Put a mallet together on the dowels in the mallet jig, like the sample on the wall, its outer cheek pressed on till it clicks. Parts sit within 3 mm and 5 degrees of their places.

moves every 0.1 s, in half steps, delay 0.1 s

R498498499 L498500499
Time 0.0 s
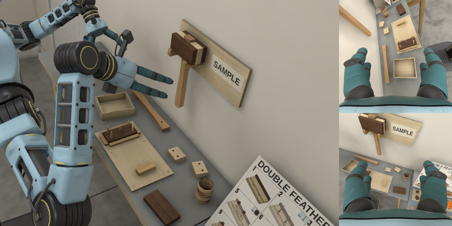C539 R498622428561554558574486435112t519434631i519566631m481566631r481434631e463653350 L460669535548566442413534465112t519566631i519434631m481434631r481566631e372679567

B500498494
B501494480
R497500497 L499498497 B502489462
B503486449
B503484444
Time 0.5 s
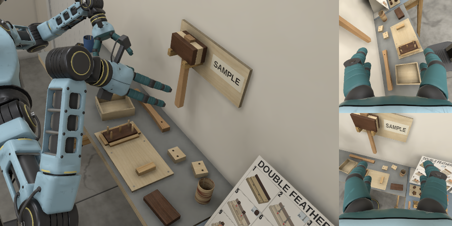C539 R498622413567554551567486427112t519434631i519566631m481566631r481434631e455653338 L471670523542566437409534475112t519566631i519434631m481434631r481566631e387679563

B503485449
B502489461
B501494478
hold
hold
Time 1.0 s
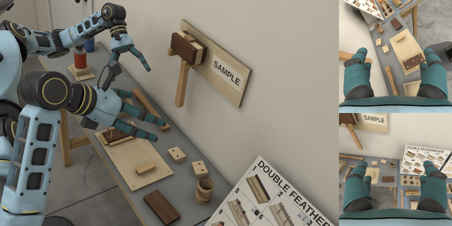C539 R496622393572554543558487420112t519434631i519566631m481566631r481434631e444652325 L483669506534566433407534486112t519566631i519434631m481434631r481566631e404679558

hold
hold
hold
hold
hold
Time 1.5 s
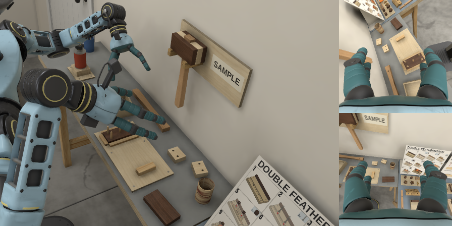C539 R497622394572554543558487420112t519434631i519566631m481566631r481434631e444653326 L483669507534566433407534486112t519566631i519434631m481434631r481566631e404679558

hold
hold
hold
Rt500501500i500499500m500499500r500501500 L498500499t500499500i500501500m500501500r500499500
Rt500512500i500488500m500488500r500512500 L504508502504494502500t500488500i500512500m500512500r500488500
L510518507508488506500
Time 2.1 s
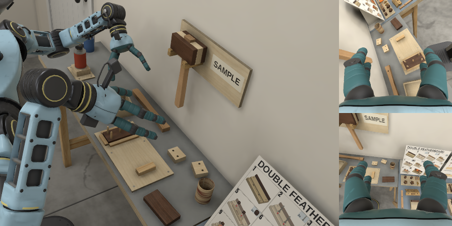C539 R497622394572554543558487420112t519434631i519566631m481566631r481434631e444653326 L482669507534566433407534486112t519566631i519434631m481434631r481566631e404679558

Rt500511500i500489500m500489500r500511500 L519532510513482510500t500489500i500511500m500511500r500489500
Rt500510499i500490499m500490499r500510499 L526542511519476512500t500489500i500511500m500511500r500489500
Rt500502500i500497500m500497500r500503500 L531552513522470514500t500489500i500511500m500511500r500489500
Rt500513501i500481501m500481501r500519501 L534558517524468515500t500489500i500511500m500511500r500489500
Rt500502500i500497500m500497500r500503500 L535562521526466515500t500489500i500511500m500511500r500489500
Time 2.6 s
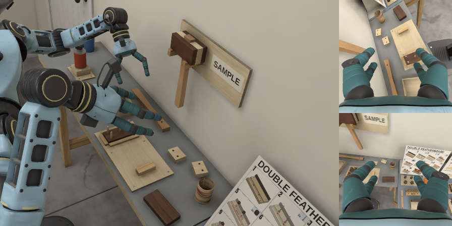C539 R497622394572554543558486420084t519450631i519550631m481550631r481450631e444653326 L488678509538575446407529475077t519546631i519452631m481452631r481548631e406678557

Rt500514500i500480500m500480500r500520500 L535566526527466513500t500500499i500500499m500500499r500500499
Rt500500499i500500499m500500499r500500499 L533570529530468511500t500492499i500512499m500512499r500488499
Rt500497499i500504499m500504499r500496499 L534574534533468510500t500496500i500504500m500504500r500496500
L535580541534468508500i500505500m500505500r500495500
L537588546534470506500t500492499i500511499m500511499r500489499
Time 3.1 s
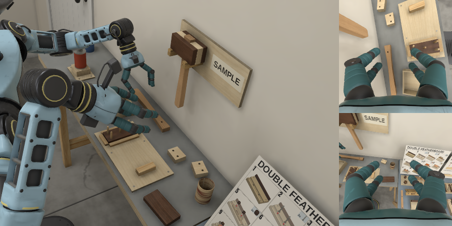C539 R497622394572554543558486420069t519456631i519541632m481541632r481459632e444653326 L495692515540587471412527460057t519536631i519463631m481463631r481537631e410678556

L539596551533472505500t500501500i500501500m500501500r500499500
L540600554531478504500t500502500e517520479
L540598549521484507500
L537594542511490511500
L531580530501494513500
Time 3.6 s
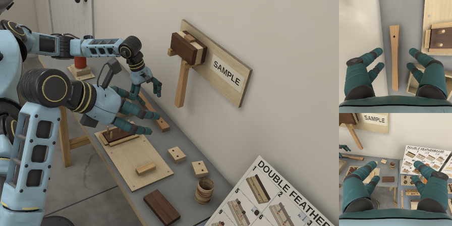C539 R497622394572554543558486420075t519454631i519545631m481545631r481455631e444653326 L503710525538592494418531452055t519536631i519465631m481465631r481535631e413680553

L522562520497496512500
L513538510497498507500
L505520504
hold
L497502501
